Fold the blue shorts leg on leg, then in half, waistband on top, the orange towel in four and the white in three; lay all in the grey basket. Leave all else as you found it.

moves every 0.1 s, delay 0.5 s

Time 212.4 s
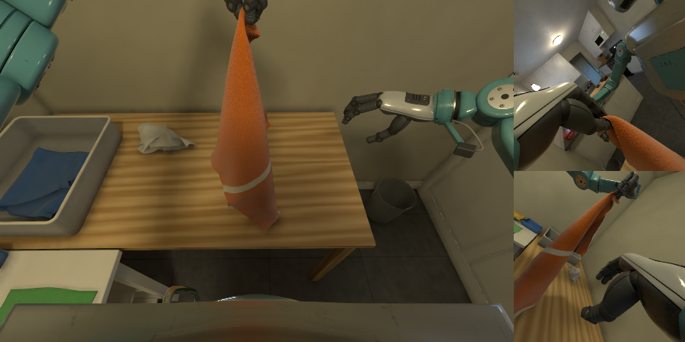C554 R558592346457588521421452538060t515509624i521585626m504585625e614579262 L495533340530594484417534544000t516462626i521448626m505450627e431528308 E500554

hold
hold
hold
hold
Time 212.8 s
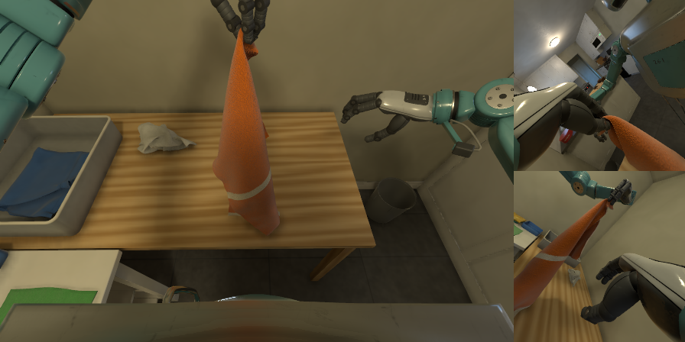C554 R558592346454587521421450536060t515509624i521585626m504585625e613580263 L495538339530594483418534547000t516462626i521448626m505450627e429533309 E500554

hold
hold
hold
hold
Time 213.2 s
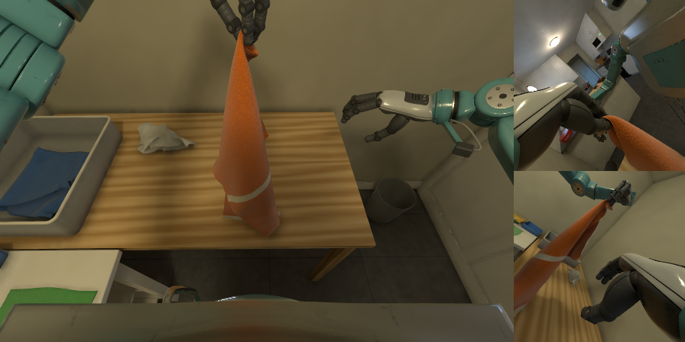C554 R558592346454587521421450536060t515509624i521585626m504585625e613580263 L495538339530594483418534546000t516462626i521448626m505450627e429533309 E500554

hold
hold
hold
hold
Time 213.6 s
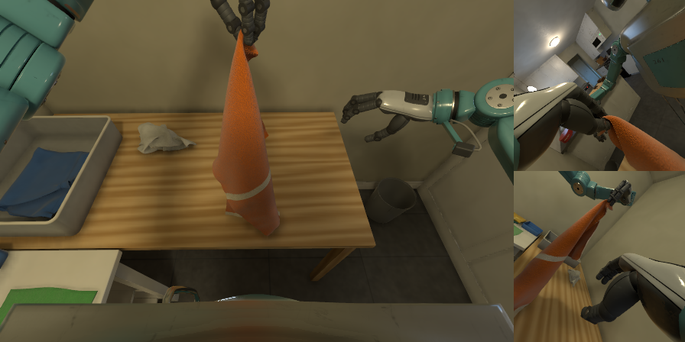C554 R558592346454587521421450536060t515509624i521585626m504585625e613580263 L495538339530594483418534546000t516462626i521448626m505450627e429533309 E500554

hold
hold
hold
hold
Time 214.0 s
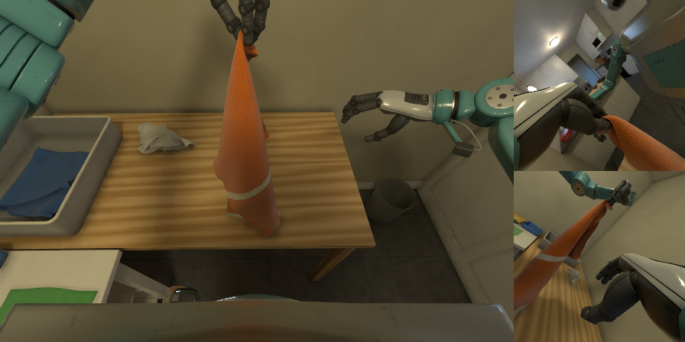C554 R558592346455587521421450536060t515509624i521585626m504585625e613580263 L495538339530594483418534546000t516462626i521448626m505450627e429533309 E500554

hold
hold
hold
hold
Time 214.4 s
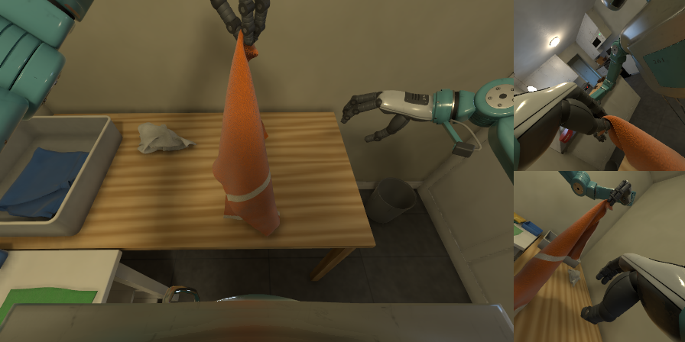C554 R558592346455587521421450536060t515509624i521585626m504585625e613580263 L495538339530594483418534546000t516462626i521448626m505450627e429533309 E500554

hold
hold
hold
hold
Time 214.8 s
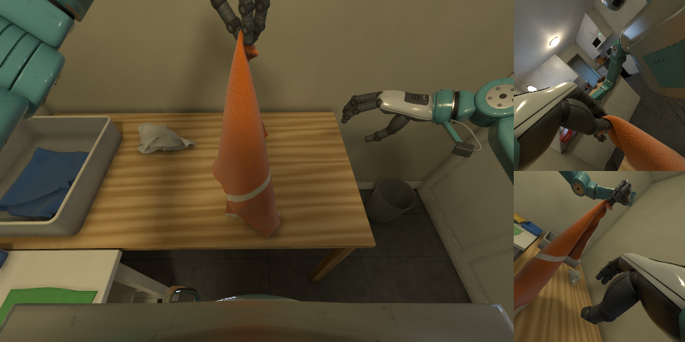C554 R558592346455587521421450536060t515509624i521585626m504585625e613580263 L495538339530594483418534546000t516462626i521448626m505450627e429533309 E500554

hold
hold
hold
hold
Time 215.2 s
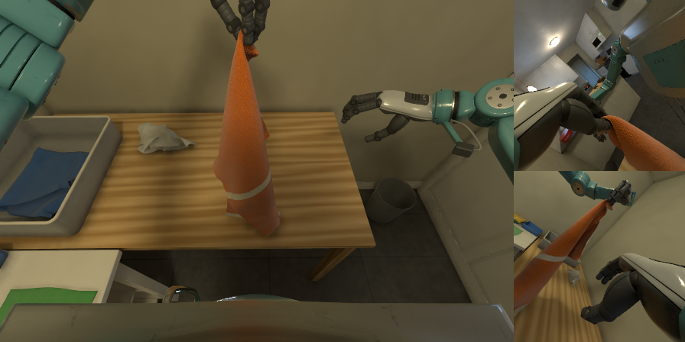C554 R558592346455587521421450536060t515509624i521585626m504585625e613580263 L495538339530594483418534546000t516462626i521448626m505450627e429533309 E500554

hold
hold
hold
hold
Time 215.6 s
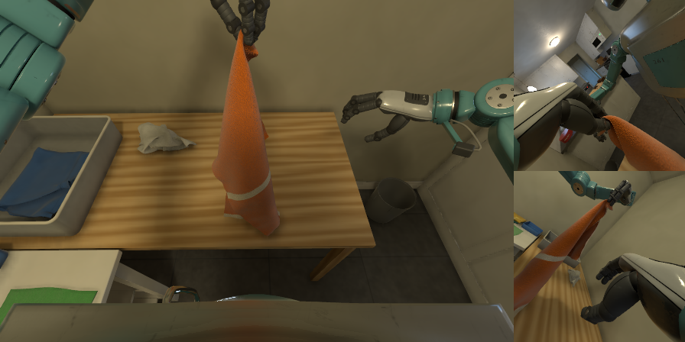C554 R558592346455587521421450536060t515509624i521585626m504585625e613580263 L495538339530594483418534546000t516462626i521448626m505450627e429533309 E500554

hold
hold
hold
hold
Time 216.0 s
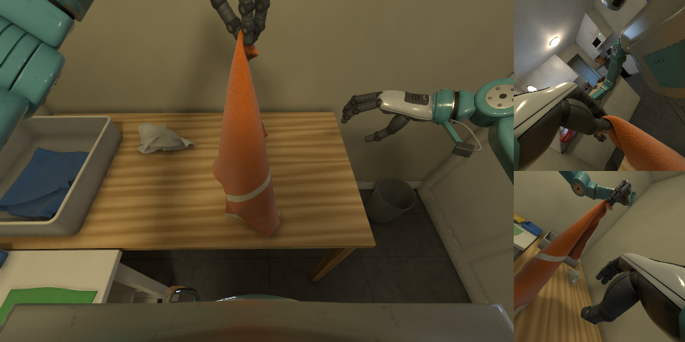C554 R558592346455587521421450536060t515509624i521585626m504585625e613580263 L495538339530594483418534546000t516462626i521448626m505450627e429533309 E500554

hold
hold
hold
hold
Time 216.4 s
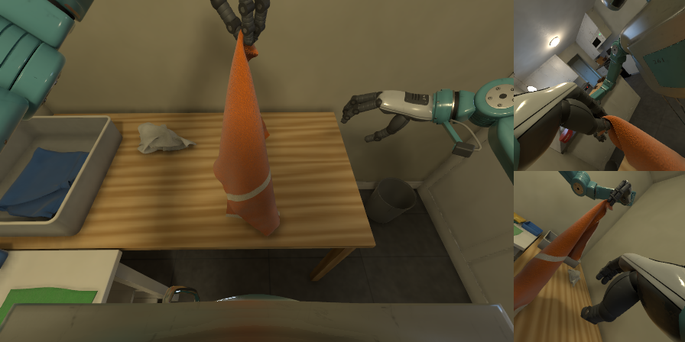C554 R558592346455587521421450536060t515509624i521585626m504585625e613580263 L495538339530594483418534546000t516462626i521448626m505450627e429533309 E500554

hold
hold
hold
hold
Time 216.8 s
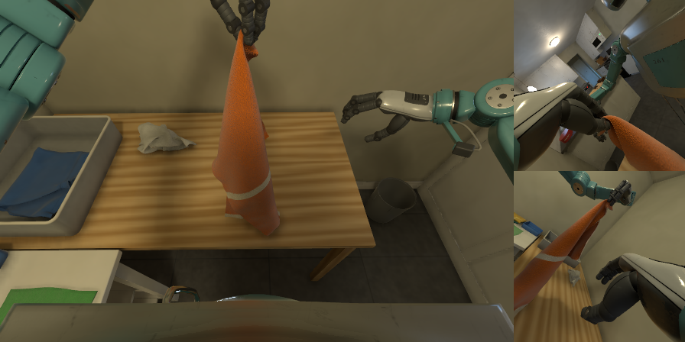C554 R558592346455587521421450536060t515509624i521585626m504585625e613580263 L495538339530594483418534546000t516462626i521448626m505450627e429533309 E500554

hold
hold
hold
hold
R497500501495502502500t500505500i500496499m500496500
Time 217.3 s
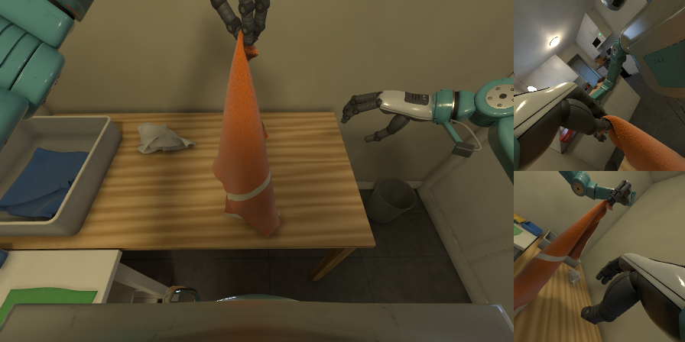C554 R558592346455587521421450536060t515509624i521585626m504585625e613580263 L495538339530594483418534546000t516462626i521448626m505450627e429533309 E500554

R493501503490504504500t500511500i500491499m500490500
R489501504488504505500t500512500i500488500m500488500
R487500504488504505500t500502500i500498500m499500500
R486500504488504505500t500510499i500493500m500498500
R484500504488505505500t500501500i500497500m500497500
R483500504488505505500t500503500i500496500m500495500
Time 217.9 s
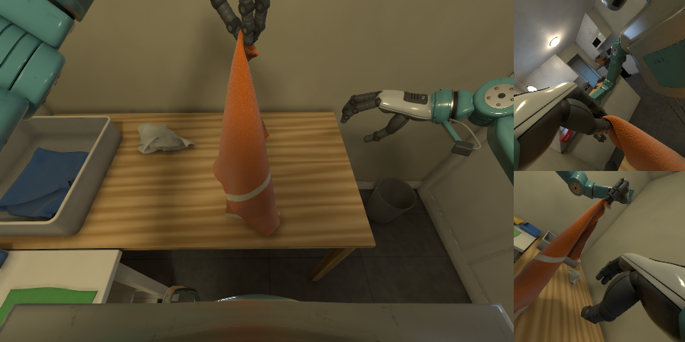C554 R557592346453587518423450540056t515511624i521583625m504583625e613580263 L495538339530594483418534546000t516462626i521448626m505450627e429533309 E500554

R482500505488504505500m500500501
R481501505488504505500t501511498i500493499m500498499
R479501505488505505500t500500501i500499500m500498500
R479501505488505505500t500505499i500496499m500496499
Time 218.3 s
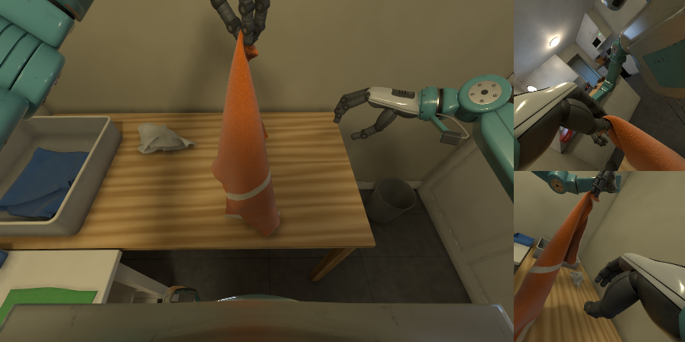C554 R551592348448585505429453553039t515521624i521574625m504577625e611580267 L495538339530594483418534546000t516462626i521448626m505450627e429533309 E500554

R479501505488504505500t499495501i500503501m500499501
R479501505488504505500
R479501505488504505500
R480501505488505505500
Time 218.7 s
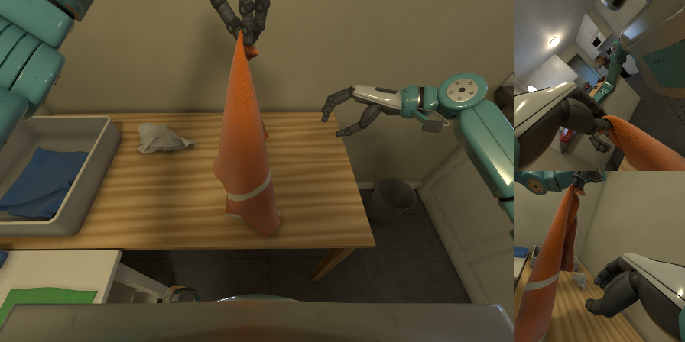C554 R542592349441580493438460567028t516527623i521568625m504572625e606581272 L495538339530594483418534546000t516462626i521448626m505450627e429533309 E500554

R480501505488505505500
R480501504488504505500
R482501504488504505500
R483501504488505505500
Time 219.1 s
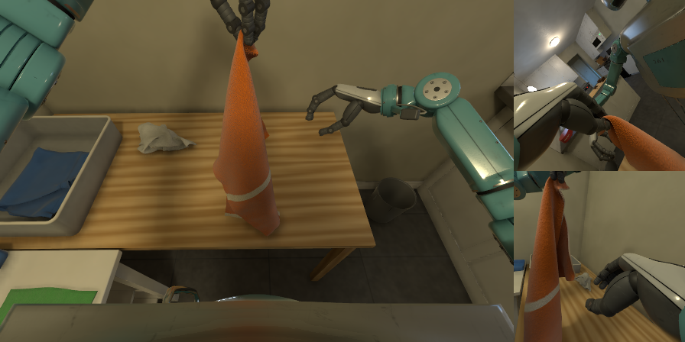C554 R534593351435574484444468576032t515524624i521570626m504571626e602582275 L495538339530594483418534546000t516462626i521448626m505450627e429533309 E500554

R485501504488505505500
R486501503488504505500
R488502503489504505500
R490502502489505505500
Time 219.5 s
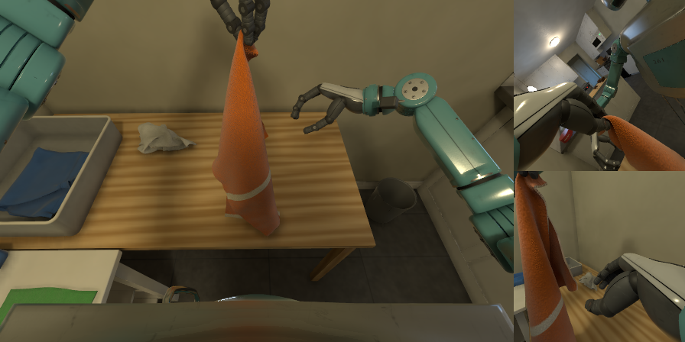C554 R525593353429565475451478584033t515523624i521571626m504571626e597583279 L495538339530594483418534546000t516462626i521448626m505450627e429533309 E500554

R493501502489504504500
R496500501493502502500
R499500500497501501500
hold
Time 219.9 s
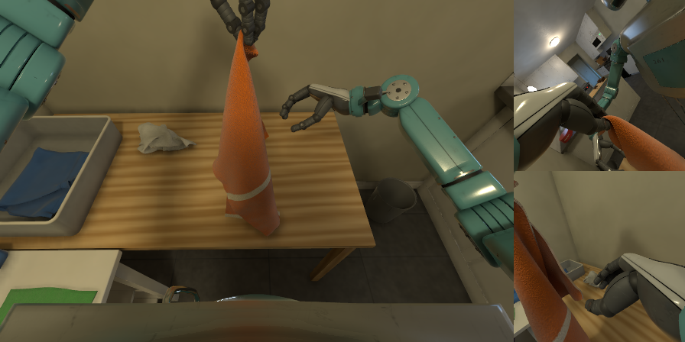C554 R518593354422555469457490590033t515523624i521571626m504571626e593584282 L495538339530594483418534546000t516462626i521448626m505450627e429533309 E500554

hold
R496502499
R492504497
R489506496
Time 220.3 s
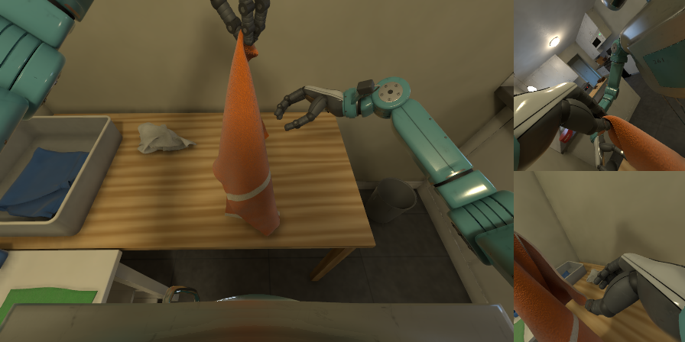C554 R516593354418547466462500592033t515523624i521571626m504571626e591584283 L495538339530594483418534546000t516462626i521448626m505450627e429533309 E500554

R487507495
R485508494e498504499
R484509494
R485508495
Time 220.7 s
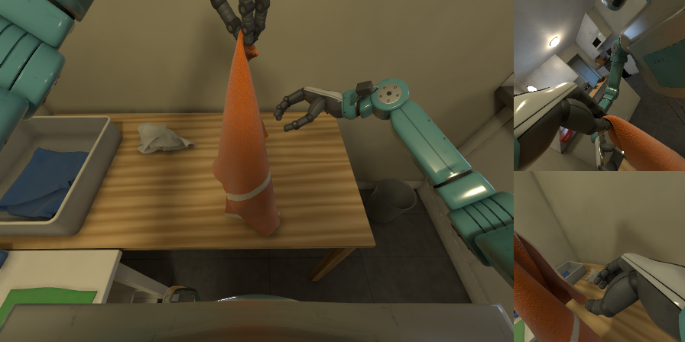C554 R515594354418547467462500593033t515523624i521571626m504571626e591585282 L495538339530594483418534546000t516462626i521448626m505450627e429533309 E500554

R486507495
R489506495
R492505496
R496503498
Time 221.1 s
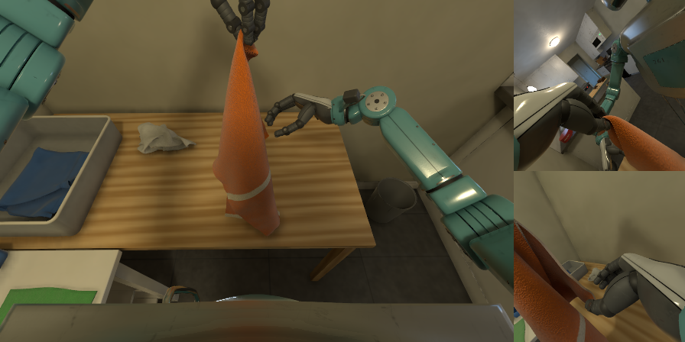C554 R509596352418547467462500593033t515523624i521571626m504571626e589586282 L495538339530594483418534546000t516462626i521448626m505450627e429533309 E500554

hold
hold
Rt500503500i500496500m500496500
Rt500505500i500494500m500494500
